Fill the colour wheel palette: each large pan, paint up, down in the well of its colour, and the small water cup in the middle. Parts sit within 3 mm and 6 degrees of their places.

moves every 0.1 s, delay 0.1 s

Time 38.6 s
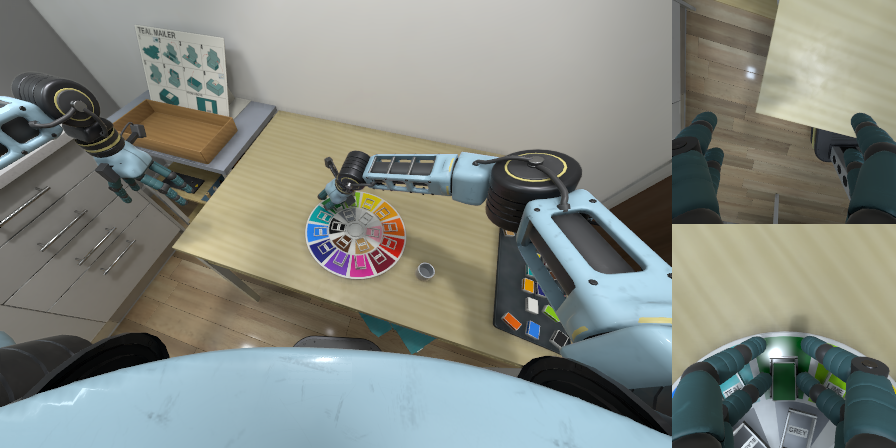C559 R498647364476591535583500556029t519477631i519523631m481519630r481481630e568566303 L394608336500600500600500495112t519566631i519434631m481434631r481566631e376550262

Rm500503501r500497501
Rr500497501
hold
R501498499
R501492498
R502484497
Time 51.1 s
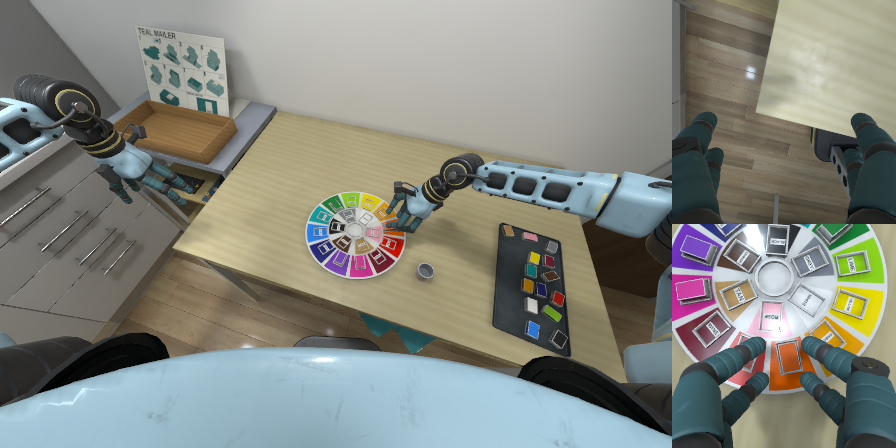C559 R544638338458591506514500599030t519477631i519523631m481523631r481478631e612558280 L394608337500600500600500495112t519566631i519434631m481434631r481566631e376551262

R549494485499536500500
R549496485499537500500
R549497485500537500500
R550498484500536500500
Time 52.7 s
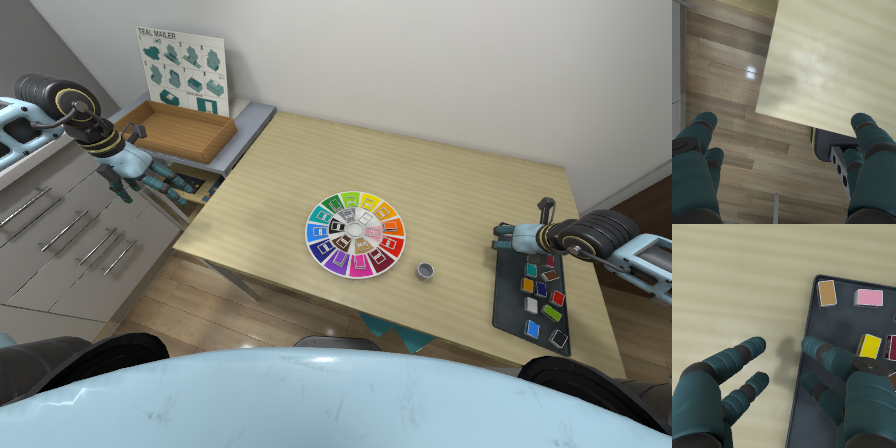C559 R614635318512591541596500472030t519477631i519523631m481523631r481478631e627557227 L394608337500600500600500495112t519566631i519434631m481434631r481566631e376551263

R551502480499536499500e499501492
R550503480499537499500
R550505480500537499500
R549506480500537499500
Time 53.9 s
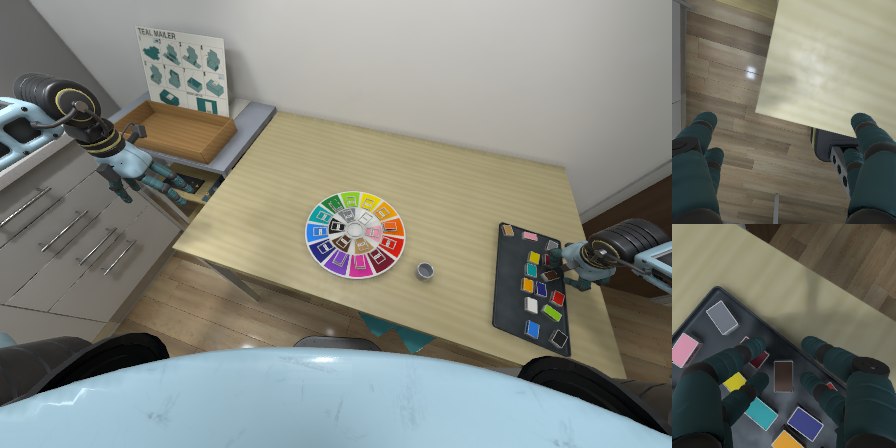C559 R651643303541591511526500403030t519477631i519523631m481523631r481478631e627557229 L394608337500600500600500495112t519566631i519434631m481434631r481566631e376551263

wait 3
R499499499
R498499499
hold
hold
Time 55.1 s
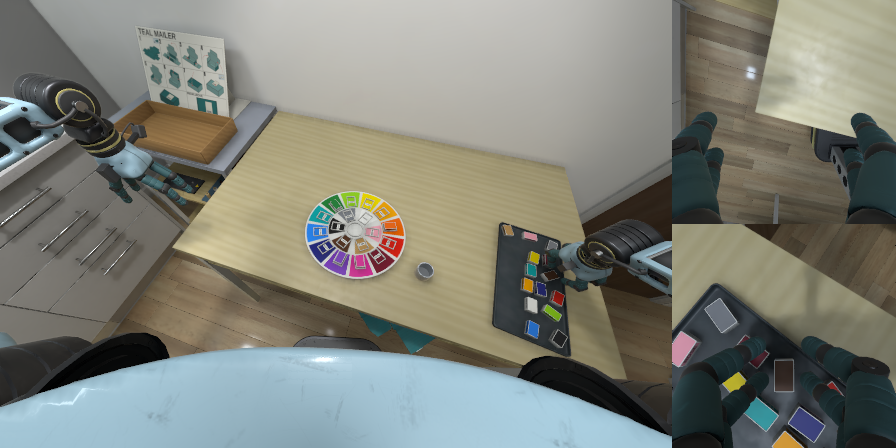C559 R650645303541590511526500403030t519477631i519523631m481523631r481478631e628557231 L394608337500600500600500495112t519566631i519434631m481434631r481566631e376551263

R499511499500500501500
R499508499
hold
hold
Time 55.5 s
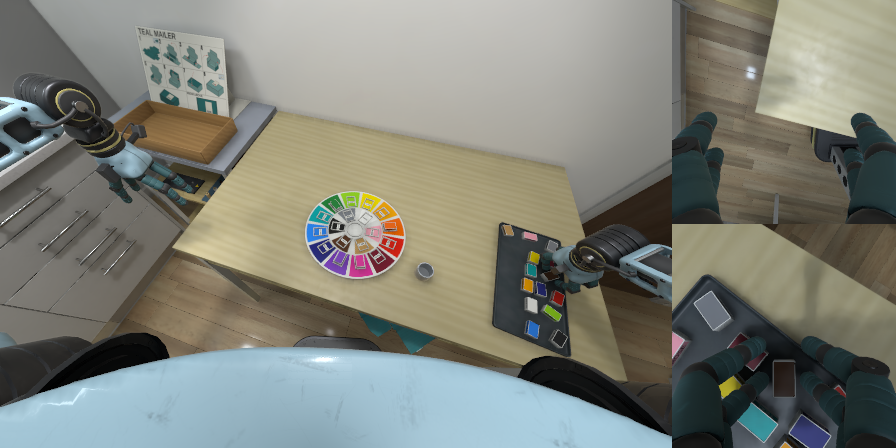C559 R650649303541591511526500403030t519477631i519523631m481523631r481478631e628557233 L394608337500600500600500495112t519566631i519434631m481434631r481566631e376551263

R500500499
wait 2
Rt500505500i500495500m500496500r500505500
hold
Rt500505500i500495500m500496500
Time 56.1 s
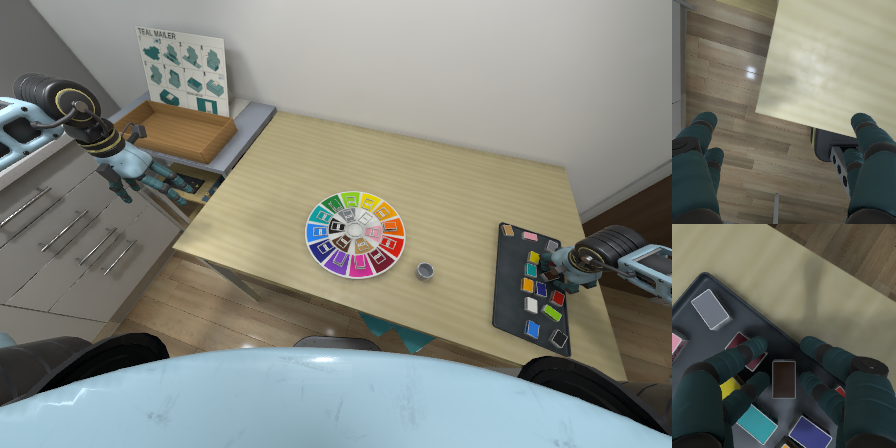C559 R650650303540591511526500403025t519480631i519521631m481521631r481480631e628557233 L394608337500600500600500495112t519566631i519434631m481434631r481566631e376551263

Rt500503499i500495499m500496499r500504499
Rt500509497i500486495m500486495r500514495
Rt500514494i500478490m500477490r500523490
Rt500511495i500483492m500479491r500521491
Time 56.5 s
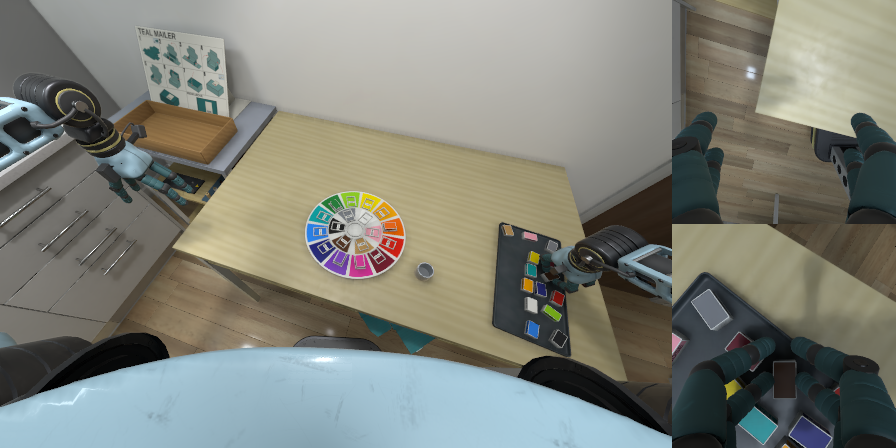C559 R650650303540591511526500403007t519487629i519510629m481518630r481484630e628557233 L394608337500600500600500495112t519566631i519434631m481434631r481566631e376551263

Rt500493503i500510504m500500501r500499501
R500495500
R500488500m500499501
R495478500i500506502
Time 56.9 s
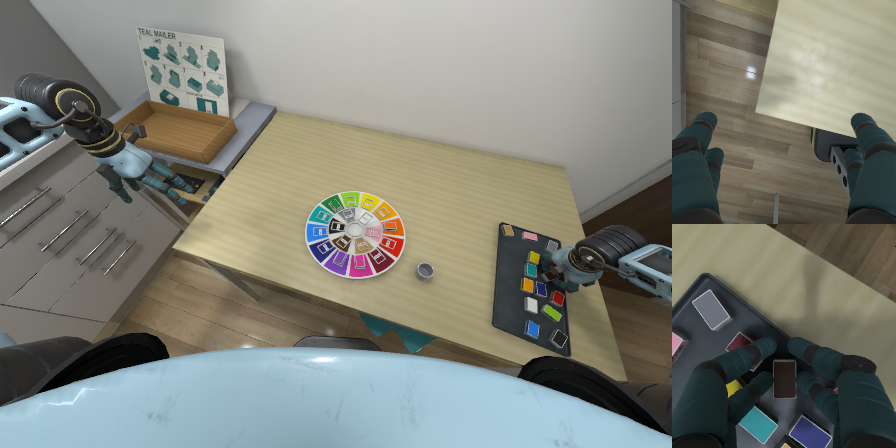C559 R650649304540591511526500403012t519485630i519513630m481519631r481482632e628557233 L394608337500600500600500495112t519566631i519434631m481434631r481566631e376551263

R486469502500498500500m500497500
R470467505500497500500
R454472509500495500500
R442480511500494500500m500497499r500502499
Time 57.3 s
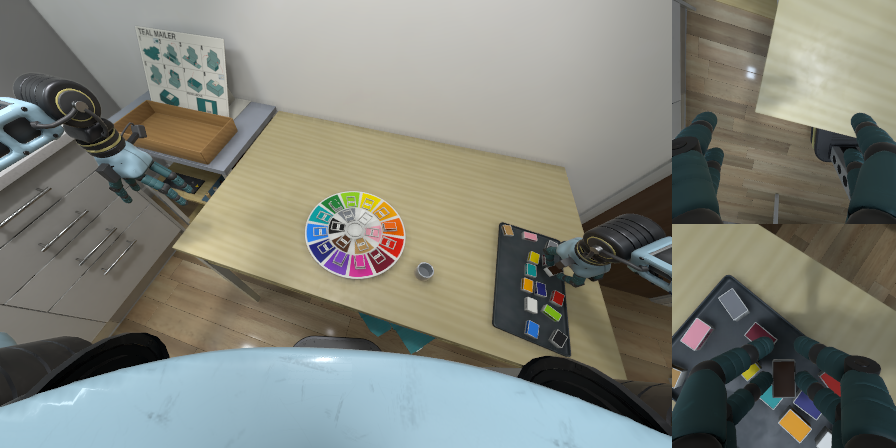C559 R644639305540591512528500404017t519484631i519517631m481518632r481482632e627557229 L394608337500600500600500495112t519566631i519434631m481434631r481566631e376551263

R435487513500492500500
R432492513500492500500r500503499
R431495513500492500500m500497499
R431496513500492500500
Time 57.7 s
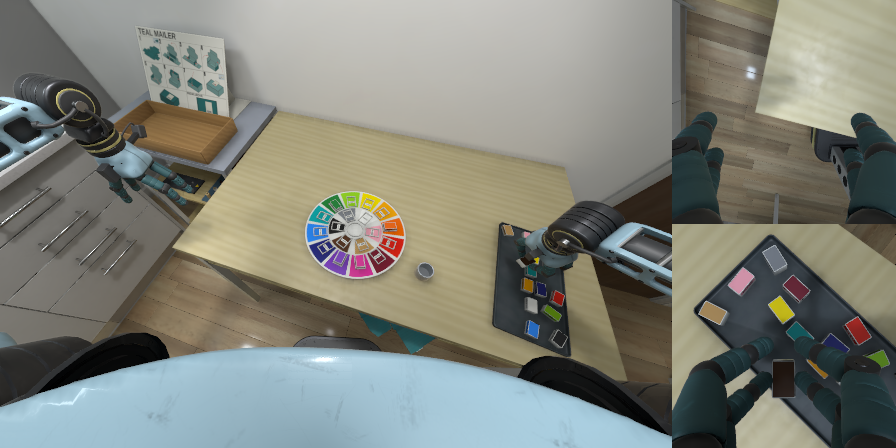C559 R623635309540590515536500407017t519484631i519517631m481518632r481481632e628557233 L394608337500600500600500495112t519566631i519434631m481434631r481566631e376551263

R431497513500492501500r500504499e497498548
R432498513500492501500e492497553
R432498512500492501500m500497498
R432498512500492500500
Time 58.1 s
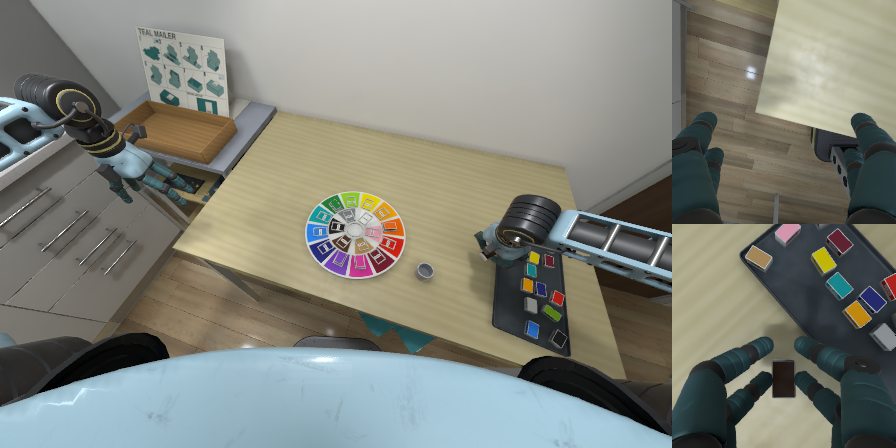C559 R599634314538590519545500411017t519483631i519517631m481518632r481482631e627556248 L394608337500600500600500495112t519566631i519434631m481434631r481566631e376551263

R432499512500492501500r500505498
R432499512500492501500m500496499
R432500513500492501500e465502559
R432500513500492501500e459502557
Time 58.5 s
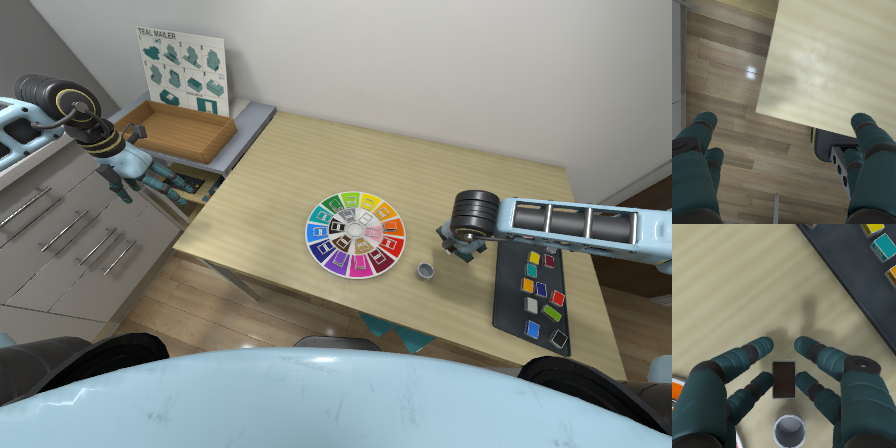C559 R576634318536590522553500415017t519483631i519517631m481518631r481483631e620556268 L394608337500600500600500495112t519566631i519434631m481434631r481566631e376551262

R433500513500492501500
R433500513500492501500
R433501512500492501500m500495499r500505499
R432501512500492501500
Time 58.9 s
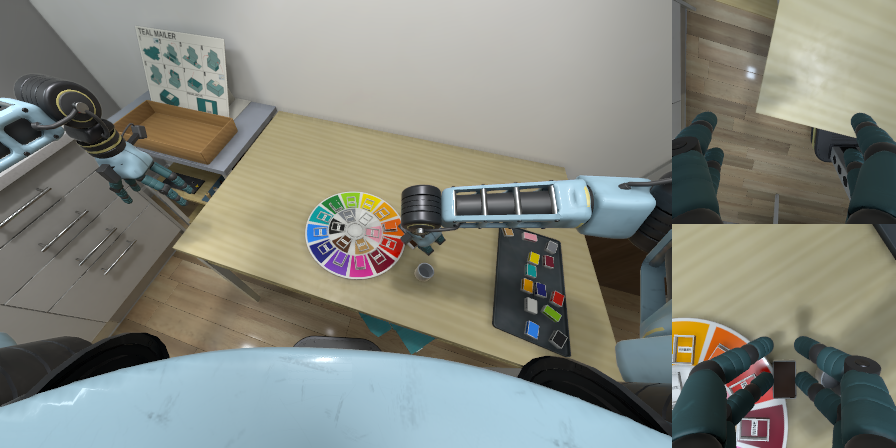C559 R553634323534591525560500420017t519483631i519517631m481518631r481483631e605558287 L394608337500600500600500495112t519566631i519434631m481434631r481566631e376551262

R432502512500491501500
R433503512500491501500m500494499
R433504513501492501500
R437507512501492501500m500494498
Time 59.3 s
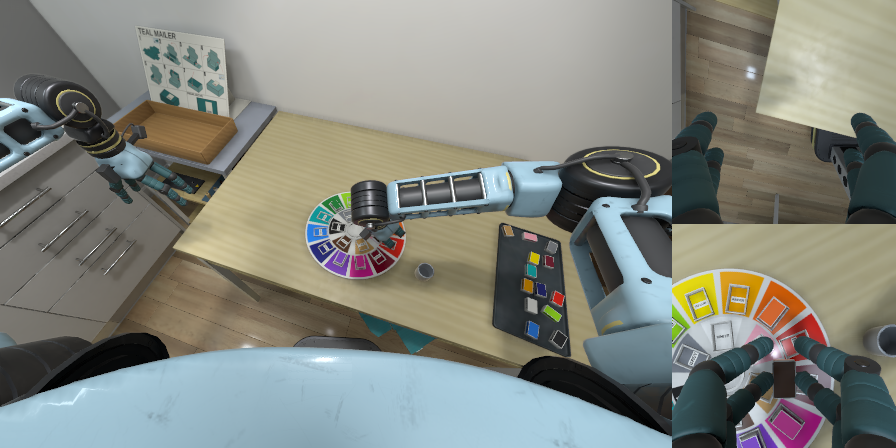C559 R530635328531591528568499427017t519483631i519517631m481518632r481483631e587561299 L394608337500600500600500495112t519566631i519434631m481434631r481566631e376551262

R443511511501492501500
R456514508501493501500
R472517505501495501500
R486515503501496501500r500506498
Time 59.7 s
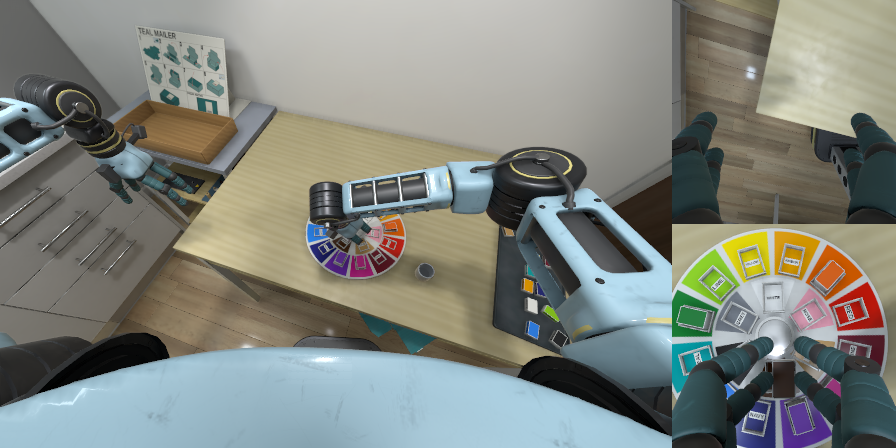C559 R511639331529591531574499432017t519483631i519517631m481517631r481482631e569565303 L395609337500600500600500495112t519566631i519434631m481434631r481566631e376551262

R496510501
hold
Rm500494498
R501500500500500500500
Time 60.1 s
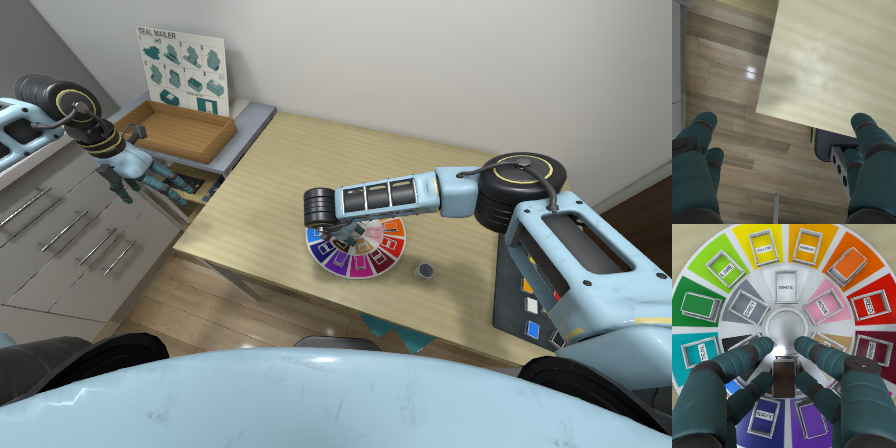C559 R508642332528591532575500434017t519483631i519517631m481517631r481482631e565568303 L395608337500600500600500495112t519566631i519434631m481434631r481566631e376551262

hold
Rr500507498
R501499499
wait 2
R502499499
hold
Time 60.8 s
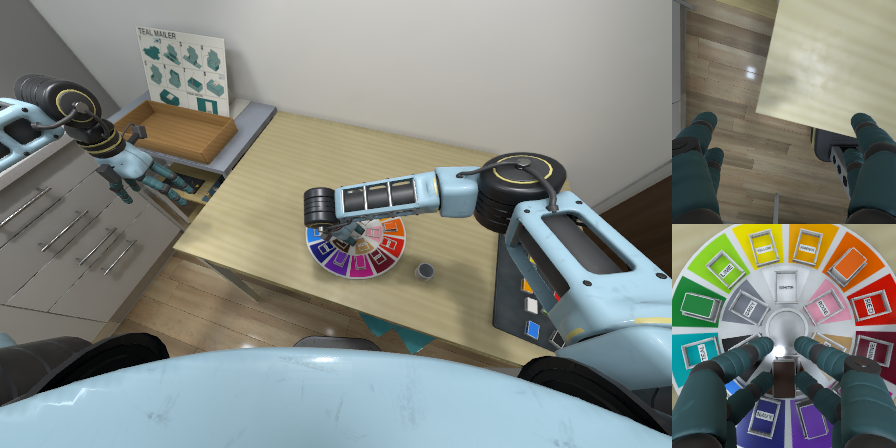C559 R508642332528591532575500434017t519483631i519517631m481517631r481483631e565568303 L394608337500600500600500495112t519566631i519434631m481434631r481566631e376551262

R502499499
hold
Rm500493497
hold
R501500499
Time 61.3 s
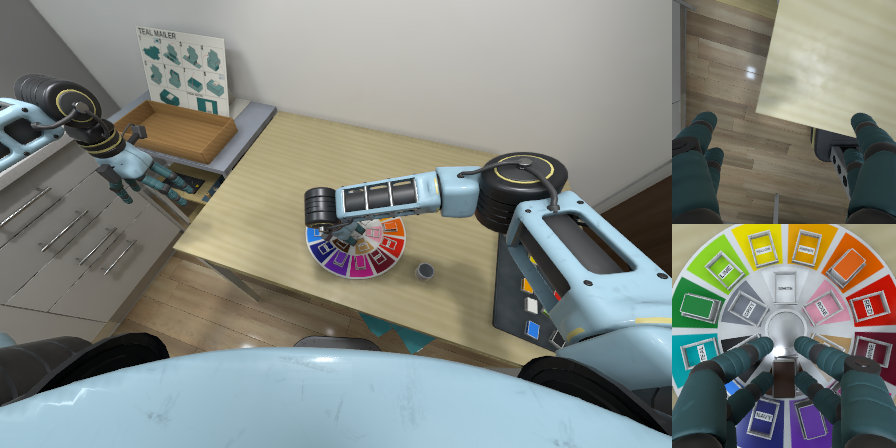C559 R508642332528591532575500434017t519483631i519517631m481517631r481483631e565567303 L394608337500600500600500495112t519566631i519434631m481434631r481566631e376551262

R502505498r500508498
R502510497500499500500m500493498
R502512497
R501512498r500508497
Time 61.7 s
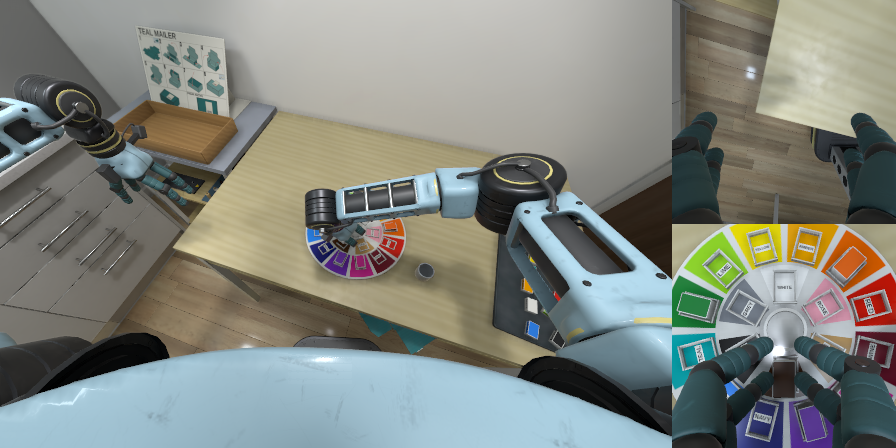C559 R509643332528591532575500434017t519483631i519517631m481517631r481483631e565568303 L394608337500600500600500495112t519566631i519434631m481434631r481566631e376551262

R501509498
R501506499
R501503499
hold
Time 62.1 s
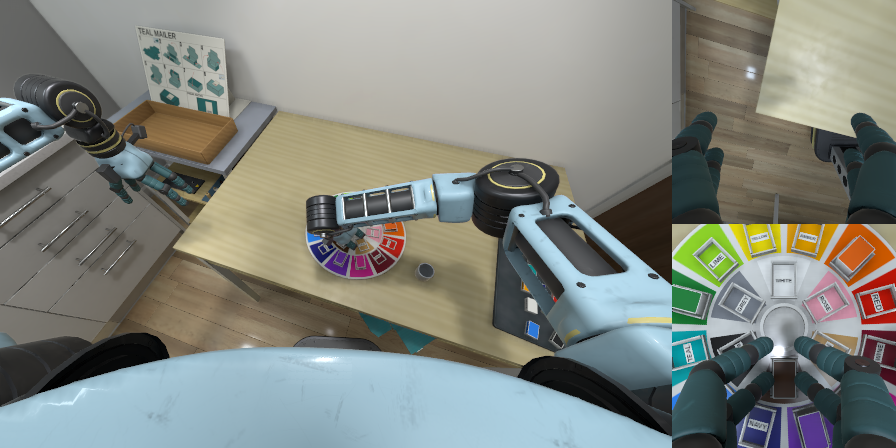C559 R509647331528591532576500435017t519483631i519517631m481518631r481483631e564570303 L394608337500600500600500495112t519566631i519434631m481434631r481566631e376551262

hold
Rm500492498
hold
Rt500493500i500506500m500498499r500501498
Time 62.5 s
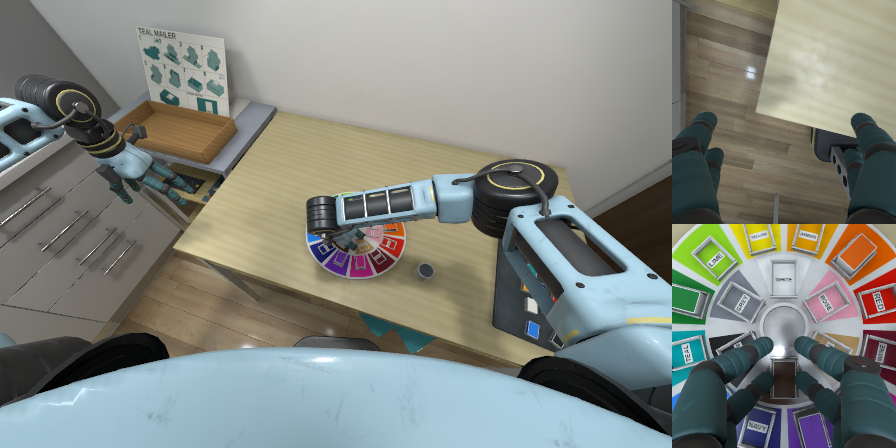C559 R509648331528591532576500435017t519483631i519517631m481518631r481483631e564570303 L394608337500600500600500495112t519566631i519434631m481434631r481566631e376551262

Ri500507500m500500498r500499498
Rm500501498r500498498
Rm500502499r500498499
Rm500502500r500498500
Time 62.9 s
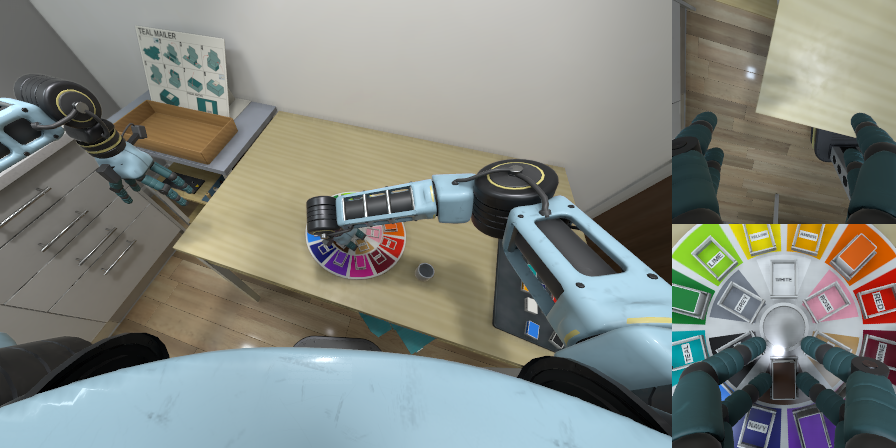C559 R509648331528591532576500435030t519477631i519523631m481519630r481481629e564570303 L394608337500600500600500495112t519566631i519434631m481434631r481566631e376551262

Rm500504501r500497501
Rr500497501
Rm500503501r500497501
R501498499r500498501
R501492499
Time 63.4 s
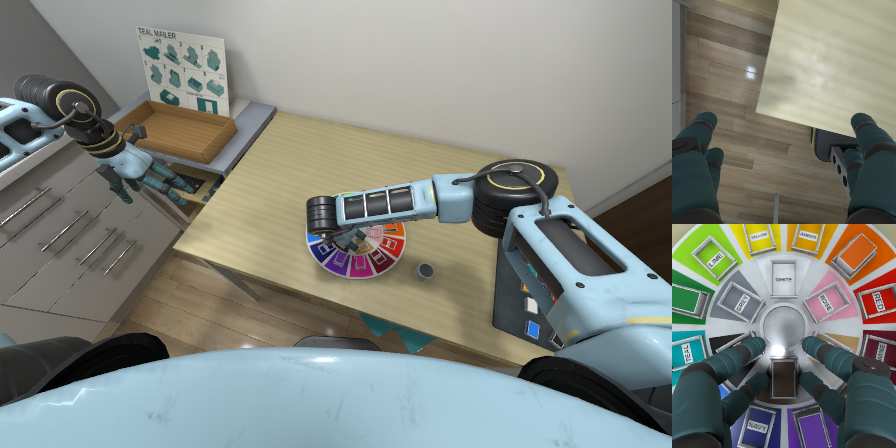C559 R509648331528591532576500435031t519477631i519524631m481523631r481477630e564570303 L394608337500600500600500495112t519566631i519434631m481434631r481566631e376551262

R503484499e505489502
R513476497e515483502
R526473495500499500500
R544476492500498500500
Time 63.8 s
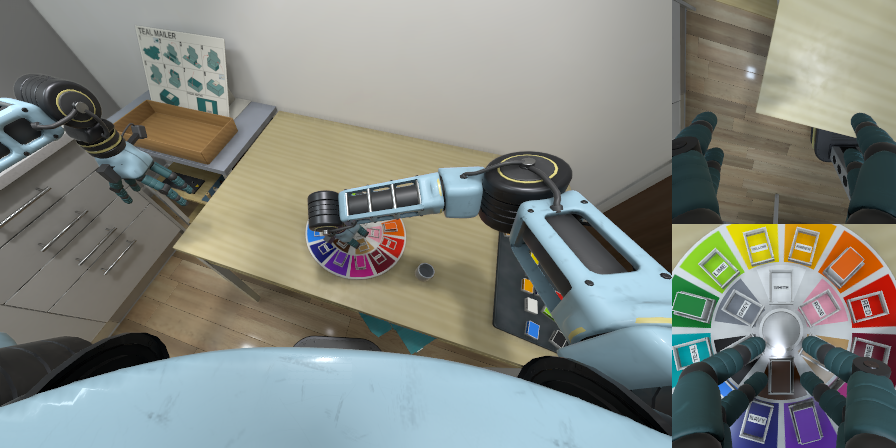C559 R511642331527591532576500435031t519477631i519524631m481523631r481476631e566567303 L395608337500600500600500495112t519566631i519434631m481434631r481566631e376551262

R557483490500497500500
R565490488500497500500
R567494488500496500500
R567496487499496499500
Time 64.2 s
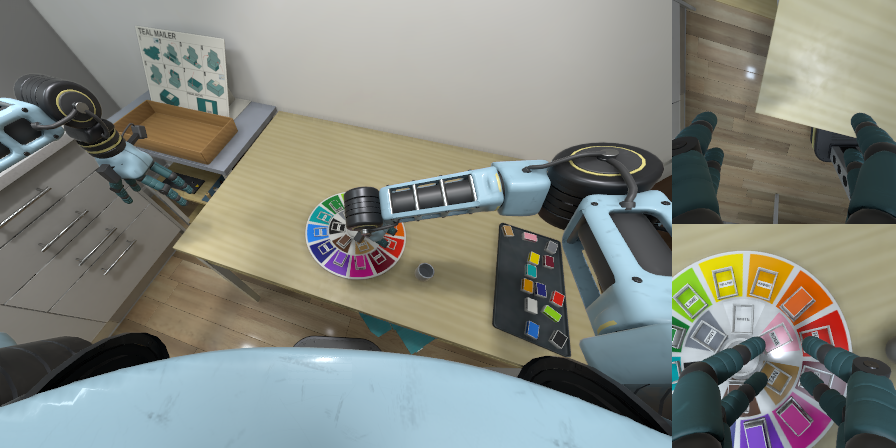C559 R526637329526591533578501438031t519477631i519524631m481523631r481476631e584561300 L394608337500600500600500495112t519566631i519434631m481434631r481566631e376551262

R568497488499496499500
R568498488499496499500
R568499487500497500500
R567499487500496500500e548490446
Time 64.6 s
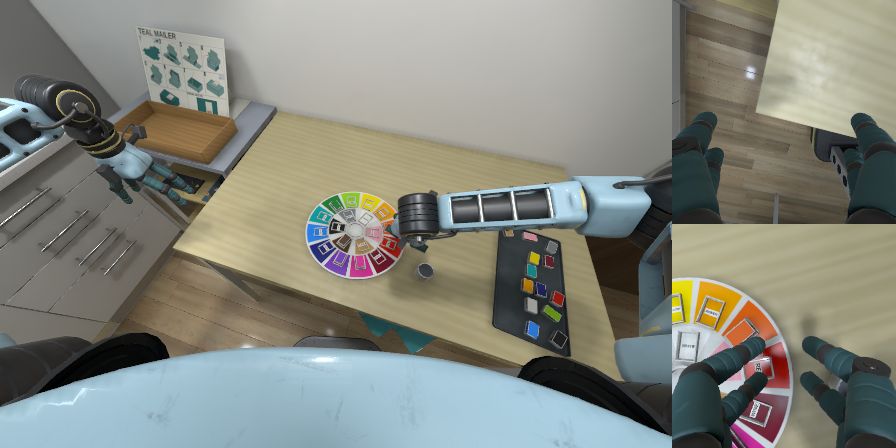C559 R552635325524591534582500442031t519477631i519524631m481523631r481476631e604557288 L394608337500600500600500495112t519566631i519434631m481434631r481566631e376551262

R567499487500496499500
R567499488500496499500
R566500488500497499500
R566501487500497500500
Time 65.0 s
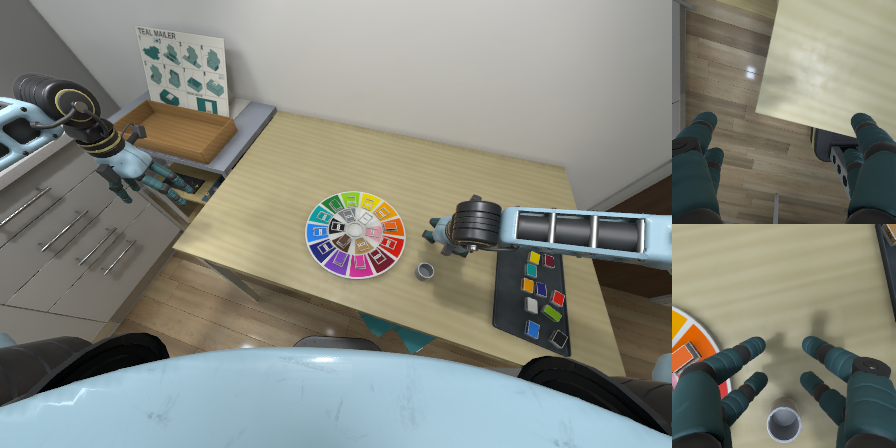C559 R574635321522591536584501446031t519477631i519524631m481523631r481476631e620554268 L394608337500600500600500495112t519566631i519434631m481434631r481566631e376551262

R567501487500496500500
R568501487500496499500
R568501488500496499500
R567502488500496499500
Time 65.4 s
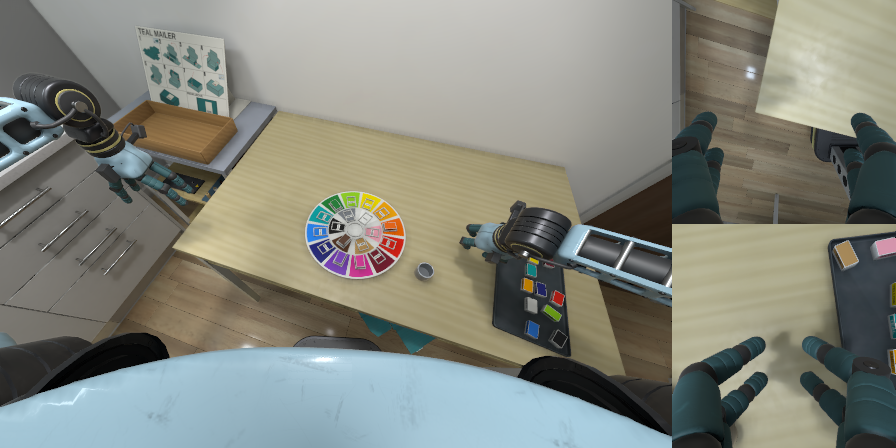C559 R597635317520591537587501450031t519477631i519524631m481523631r481476631e628556242 L394608337500600500600500495112t519566631i519434631m481434631r481566631e376551263

R567502488500496499500
R566504488500496499500
R565505488500496499500
R560509489500496499500
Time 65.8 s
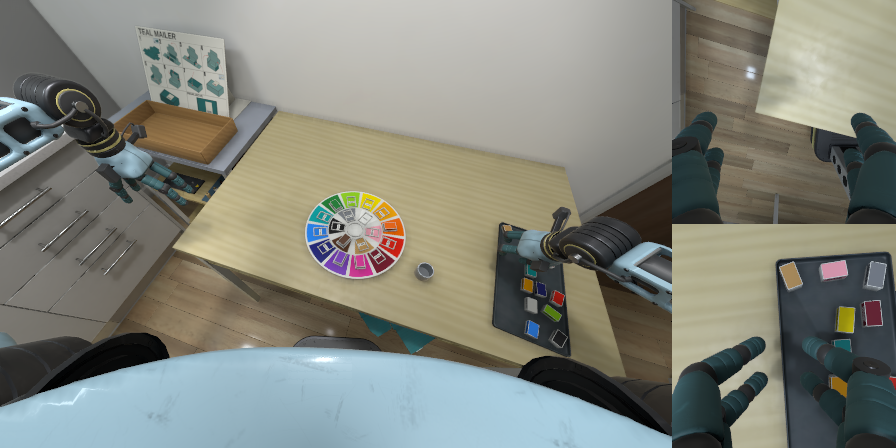C559 R617636314519591537589500454031t519477631i519524631m481523631r481476631e627558225 L394608337500600500600500495112t519566631i519434631m481434631r481566631e376551263

R552513490
R536516493501497500500
R522517495
R509512497
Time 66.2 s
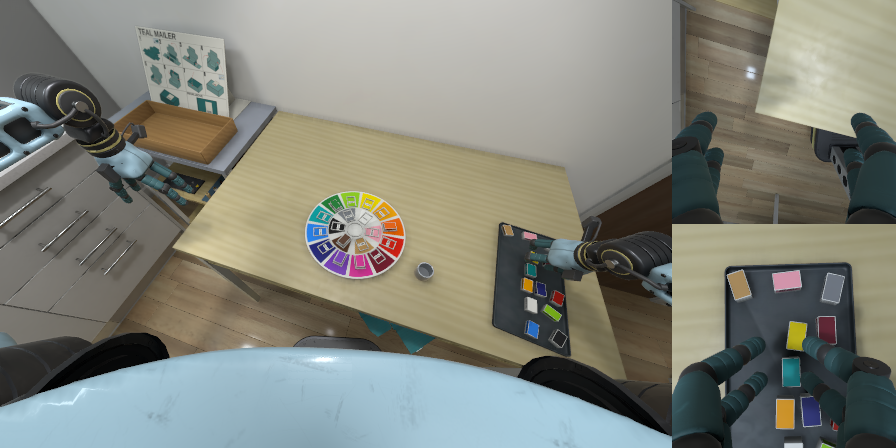C559 R636641311517591538591501458031t519477631i519524631m481523631r481476631e626557221 L394608337500600500600500495112t519566631i519434631m481434631r481566631e376551263

R503506498
R500501499500500499500
R500500499
hold
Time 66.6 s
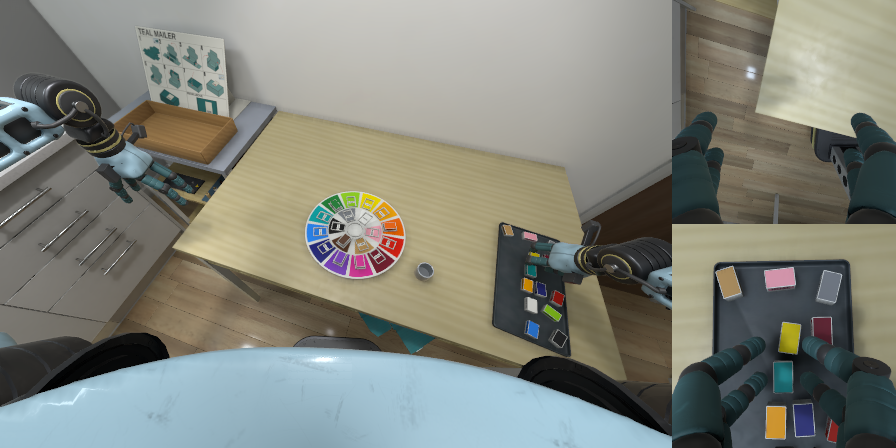C559 R637644310517591539591501459031t519477631i519524631m481523631r481476631e626557222 L394608337500600500600500495112t519566631i519434631m481434631r481566631e376551263

hold
R499505500
R499510501500499500500
R499513501
R500513500
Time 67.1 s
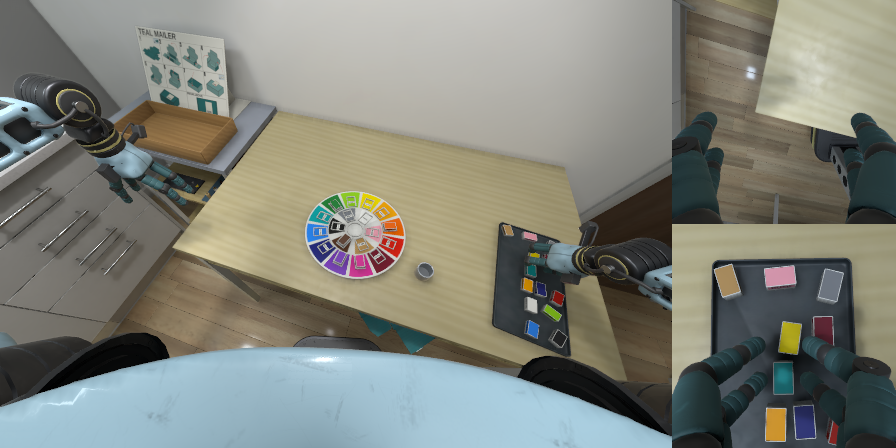C559 R637645310517591538591500459031t519477631i519524631m481523631r481476631e626557223 L394608337500600500600500495112t519566631i519434631m481434631r481566631e376551263

R500510499
R500507499
hold
hold
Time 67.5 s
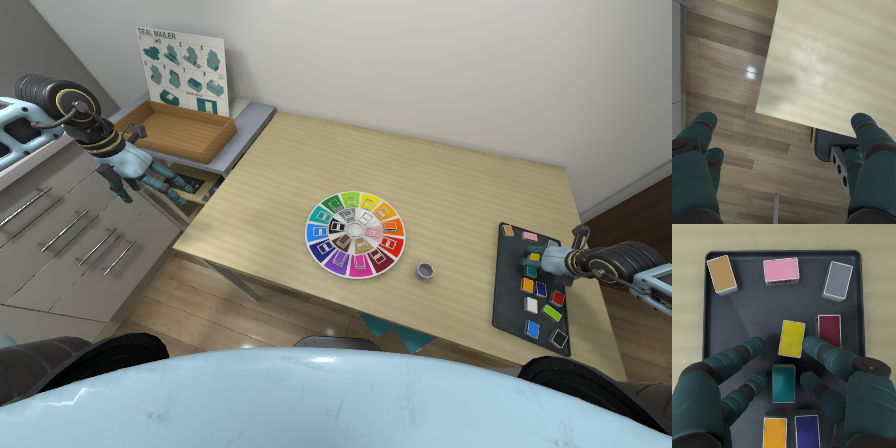C559 R637649311517591539591500460031t519477631i519524631m481523631r481476631e627557225 L394608337500600500600500495112t519566631i519434631m481434631r481566631e376551263

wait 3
R499500500
R498500500
hold
hold
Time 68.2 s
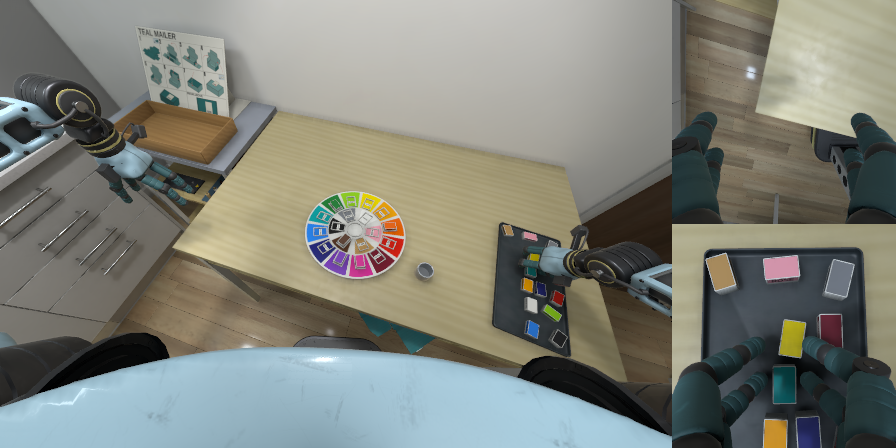C559 R637650311517591539591500460031t519477631i519524631m481523631r481476631e627557226 L394608337500600500600500495112t519566631i519434631m481434631r481566631e376551263

hold
Rt500505500i500495500m500495500r500505500
hold
R500500499t500505500i500495500m500495500r500505500
Rt500503499i500495499m500495499r500505499
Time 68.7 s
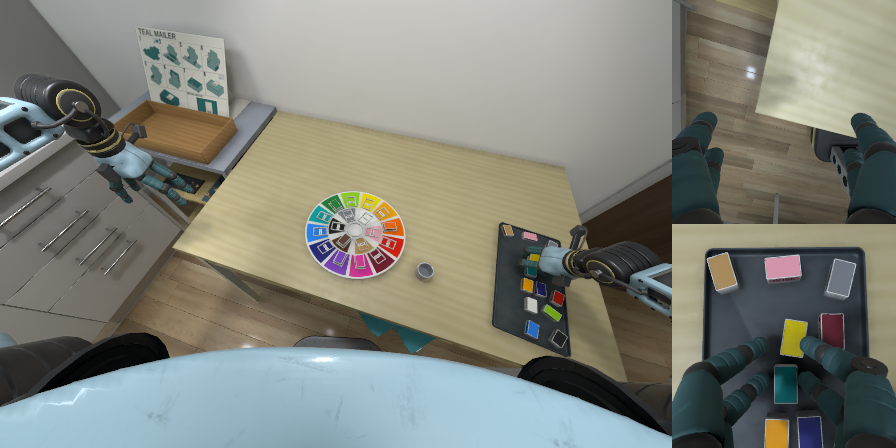C559 R637650311517591539591500460024t519480631i519520631m481520631r481480631e627557226 L394608337500600500600500495112t519566631i519434631m481434631r481566631e376551263

Rt500510496i500484494m500484494r500516494
Rt500516493i500475488m500475488r500525488
Ri500479490
Rt500492504i500511505m500501501r500500501
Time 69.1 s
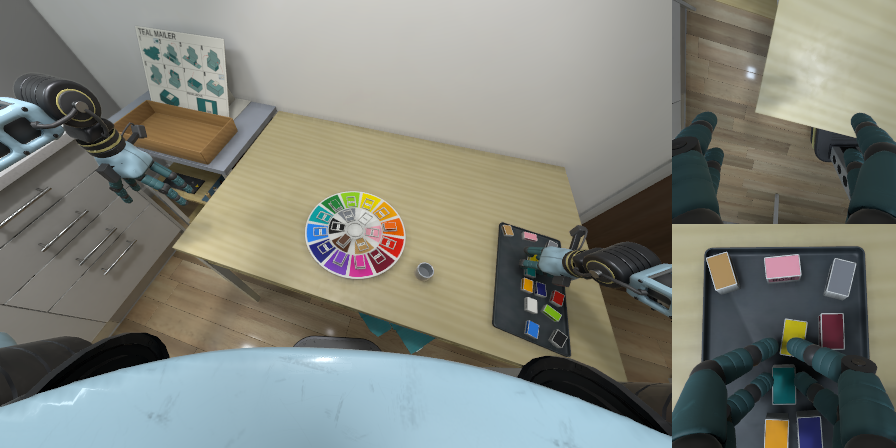C559 R637650311517591539591500460006t519488628i519510628m481517630r481483630e627557226 L394608337500600500600500495112t519566631i519434631m481434631r481566631e376551263

R500498499
R500491499r500500501
R498483500
R491473502500498500500r500502500
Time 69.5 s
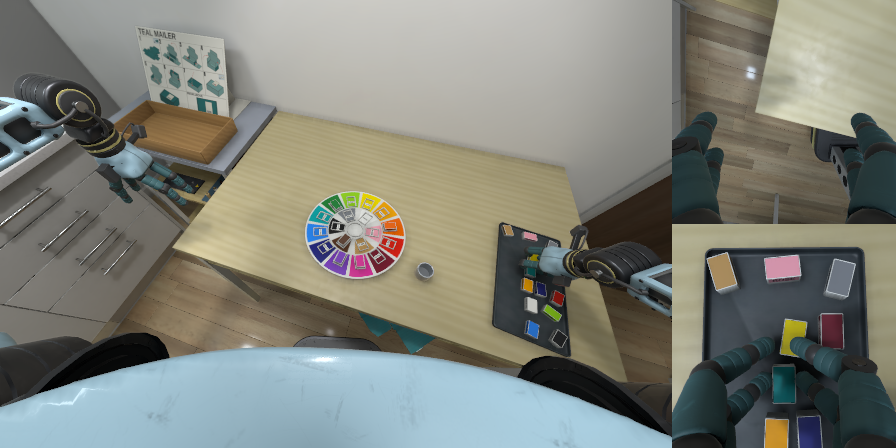C559 R637649311517591539591500460014t519484631i519514630m481518631r481482631e627557225 L394608337500600500600500495112t519566631i519434631m481434631r481566631e376551263

R480468506500494500500m500498500
R463470511500489500500i500501500
R449476515500486500500r500502499
R439484518500483500500m500497499r500503499
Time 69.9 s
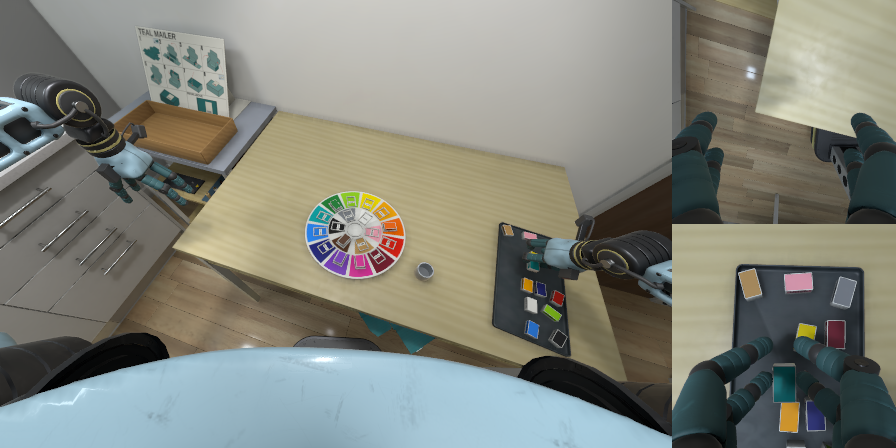C559 R631640313515591539594500465017t519483631i519516631m481518632r481482632e626557222 L394608337500600500600500495112t519566631i519434631m481434631r481566631e376551263

R435489519500482500500
R434493519500481501500
R433495519500481501500m500497499
R433496519500481501500r500503499
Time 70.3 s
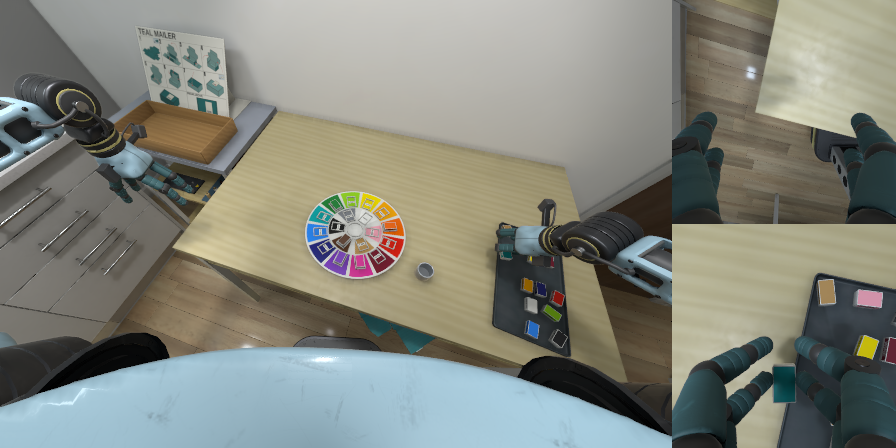C559 R610635319507591541599499484018t519483631i519517631m481518632r481482632e627556229 L394608337500600500600500495112t519566631i519434631m481434631r481566631e376551263

R433497518500481501500m500496499
R434497518500481501500
R434498518501480501500r500504499e493501551
R434498518501480500500e489499554
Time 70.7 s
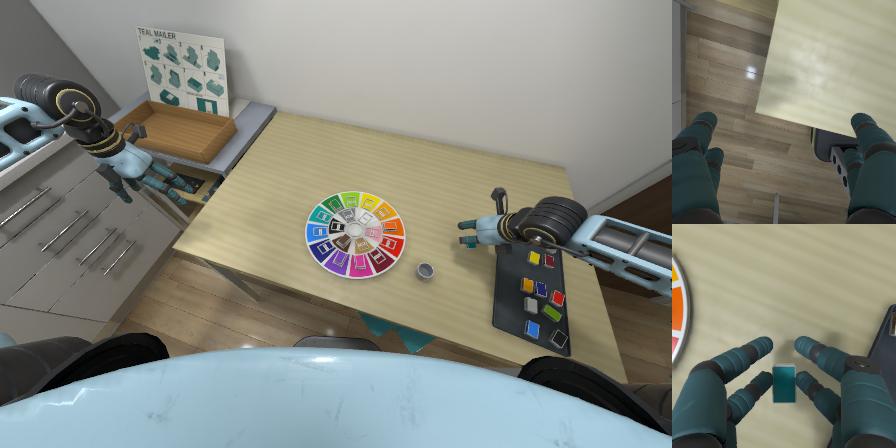C559 R587634326497591541600500507018t519483631i519517631m481518632r481482632e628557243 L394608337500600500600500495112t519566631i519434631m481434631r481566631e376551263

R434498518501481500500e485497556
R434499518500481500500
R434499518500481501500m500496498r500504498
R434500518500481501500m500495498
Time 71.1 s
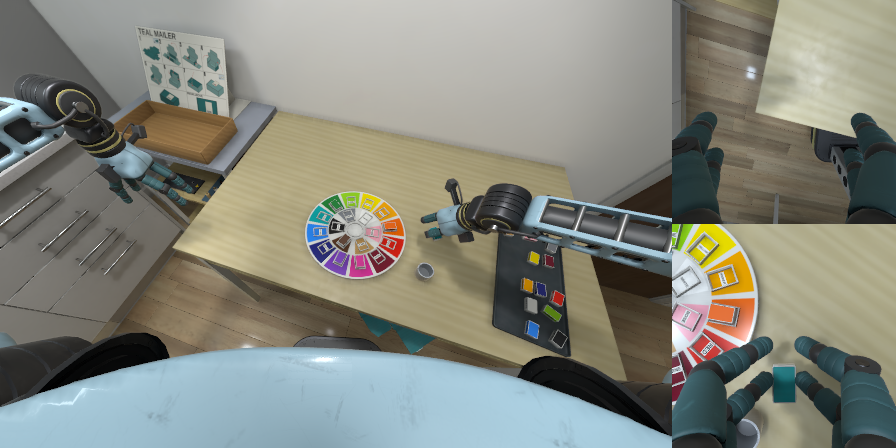C559 R564634332488591540596499529018t519483631i519517631m481518632r481482632e623557262 L394608337500600500600500495112t519566631i519434631m481434631r481566631e376551263

R434499517500481501500
R434499517500481501500r500505499
R434500517500481501500e460500546
R435500518501481501500
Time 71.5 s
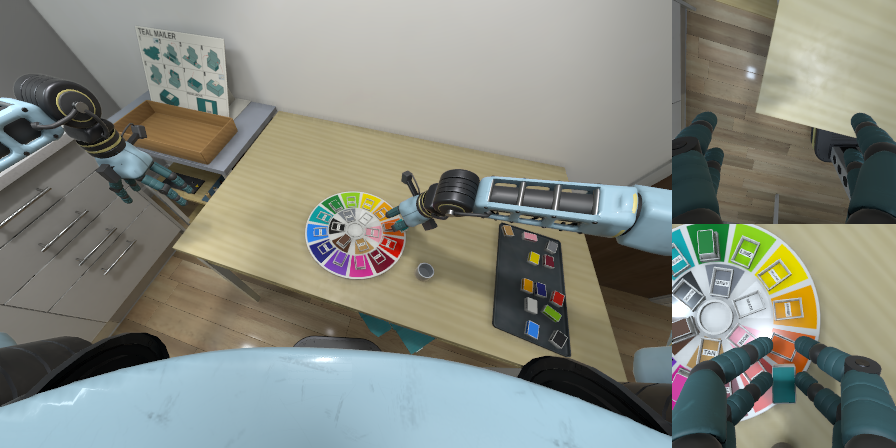C559 R541634338480591536587500550018t519483631i519517631m481517631r481482631e613558279 L394608337500600500600500495112t519566631i519434631m481434631r481566631e376551262

R435501518501480501500
R435501517501481501500
R435502517500481501500m500495499
R435503517501481501500r500506498
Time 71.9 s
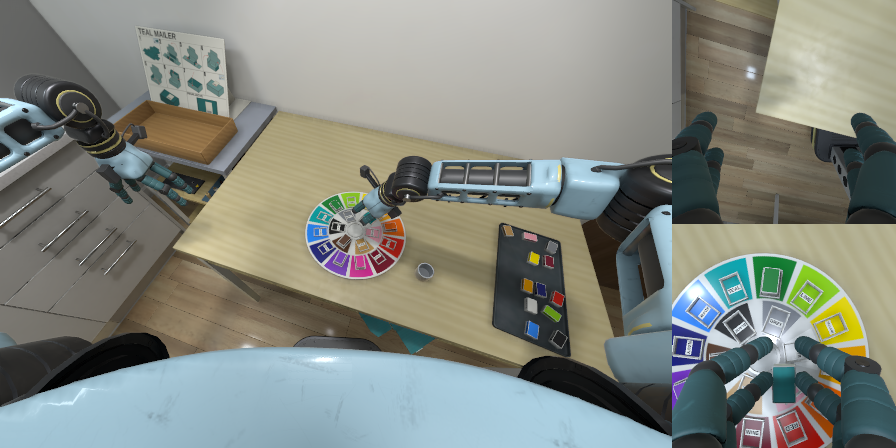C559 R518635344472591530573500568018t519483631i519517631m481517631r481482631e597558293 L394609337500600500600500495112t519566631i519434631m481434631r481566631e376551262

R437505517501481501500
R442508516501482501500
R450512514501483501500
R465515509501486501500
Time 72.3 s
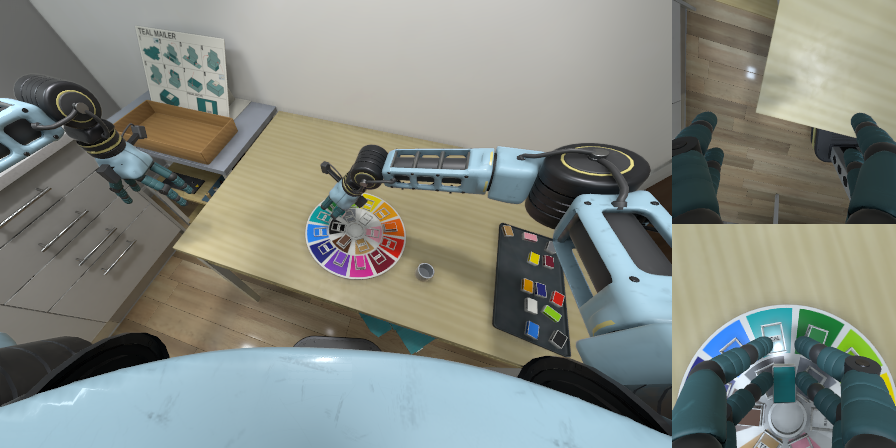C559 R496637350466591523556500583018t519483631i519517631m481518631r481483631e579562301 L394609337500600500600500495112t519566631i519434631m481434631r481566631e376551262

R480517505501490501500m500494498
R493512502r500506498
R499506501
hold
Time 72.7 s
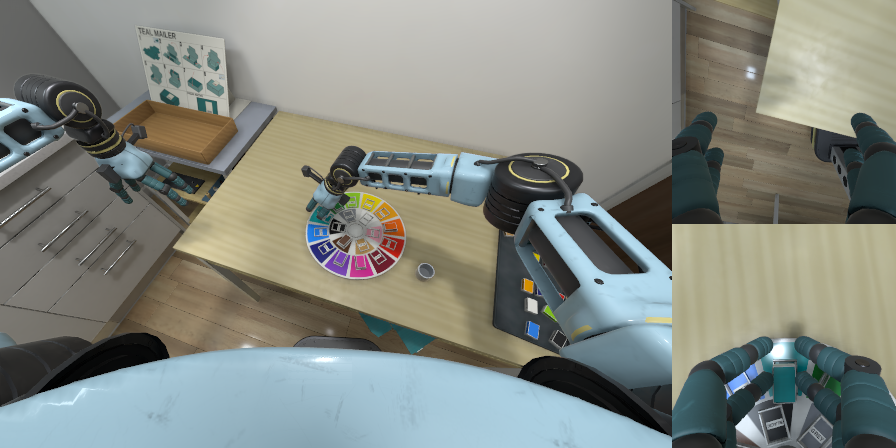C559 R487642352462591518545500589018t519483631i519517631m481518631r481483631e569568303 L395609336500600500600500495112t519566631i519434631m481434631r481566631e376551262

R501500499500500500500m500494498
hold
hold
hold
R503504499m500493498
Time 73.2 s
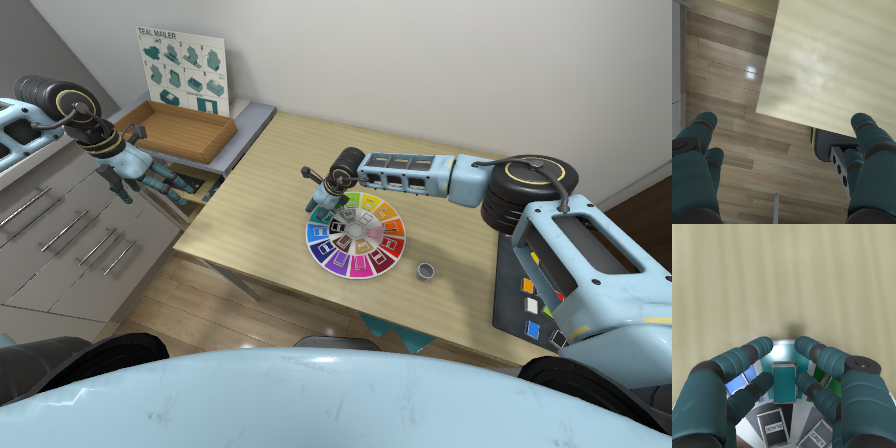C559 R486643353462591518544500590018t519483631i519517631m481518631r481483631e568568303 L394609337500600500600500495112t519566631i519434631m481434631r481566631e376551262

R505509498500501500500
R505512498
R503511498
R501508499r500507498
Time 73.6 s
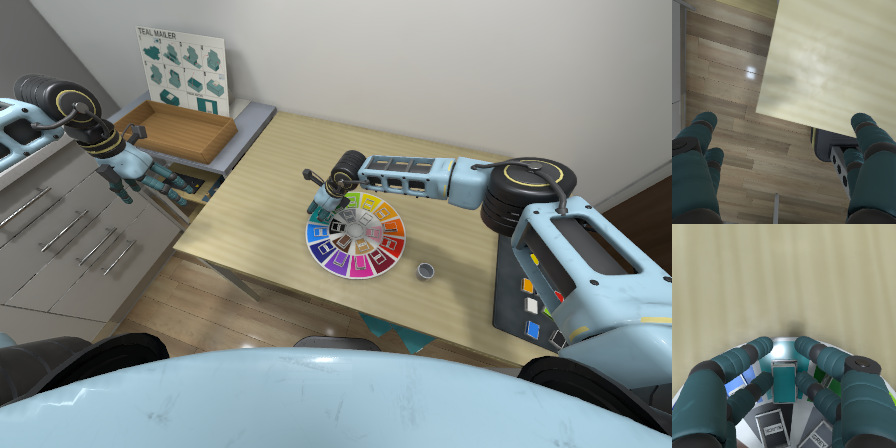C559 R487645352462591518545500590018t519483631i519517631m481517631r481483631e568569302 L394609337500600500600500495112t519566631i519434631m481434631r481566631e376551262

R501506499
R501503499
hold
hold
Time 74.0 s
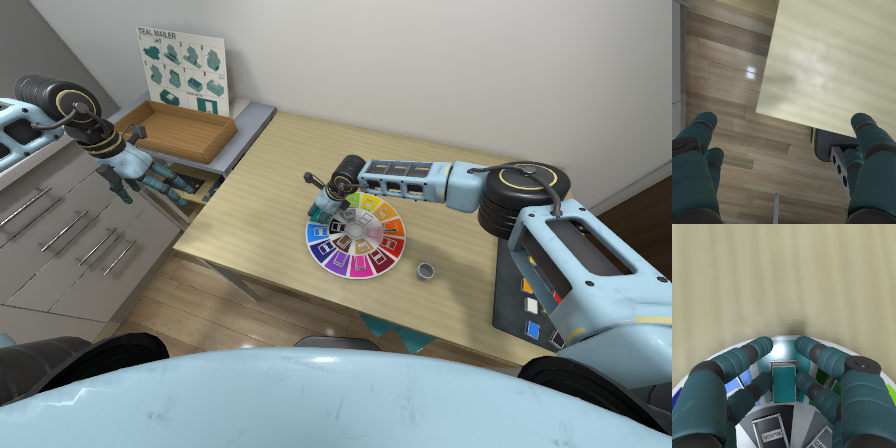C559 R487648352462591518545500589018t519483631i519517631m481517631r481483631e568571302 L394609337500600500600500495112t519566631i519434631m481434631r481566631e376551262

hold
hold
R502499499
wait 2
Rm500492498
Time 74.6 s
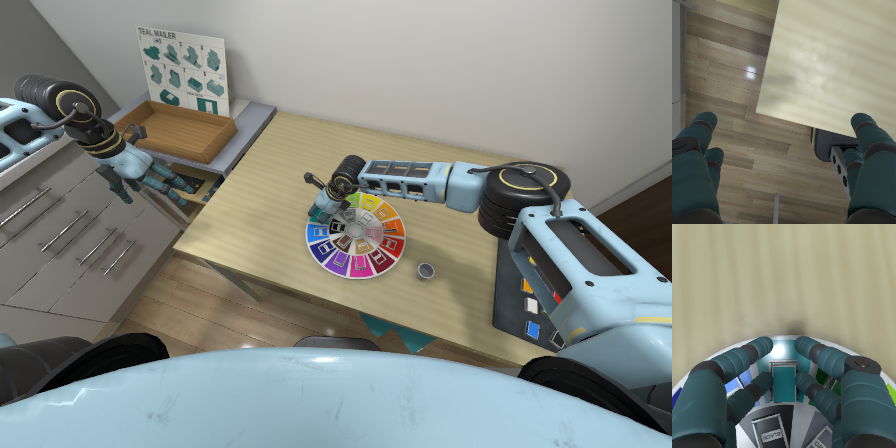C559 R487648352462591518545500589018t519483631i519517631m481517631r481483631e568571302 L394609337500600500600500495112t519566631i519434631m481434631r481566631e376551262

hold
hold
Rt500493500i500507500m500500498r500500498
Rm500502498r500499498
